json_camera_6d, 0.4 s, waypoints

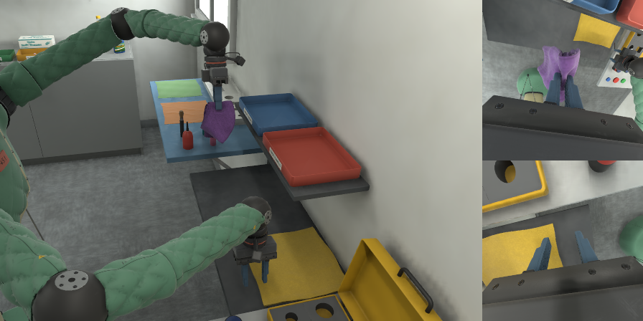R 38 330 1118, 2 93 36, -96 11 -24, 44. L -73 -175 1274, 3 94 33, 27 31 -91, 10. Base. Camera 1767, 4 -85 -53
{"right": {"position": [0.038, 0.330, 1.118], "rotation": [0.262, 0.345, -0.901, -0.965, 0.113, -0.237], "gripper": 0.044}, "left": {"position": [-0.073, -0.175, 1.274], "rotation": [0.963, -0.112, 0.244, 0.267, 0.309, -0.913], "gripper": 0.010}, "base": [0.000, 0.000, 0.000]}

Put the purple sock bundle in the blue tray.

{"right": {"position": [0.039, 0.330, 1.117], "rotation": [0.262, 0.345, -0.901, -0.965, 0.113, -0.237], "gripper": 0.044}, "left": {"position": [-0.018, -0.237, 1.242], "rotation": [0.963, -0.110, 0.245, 0.263, 0.199, -0.944], "gripper": 0.006}, "base": [0.000, 0.000, 0.000]}
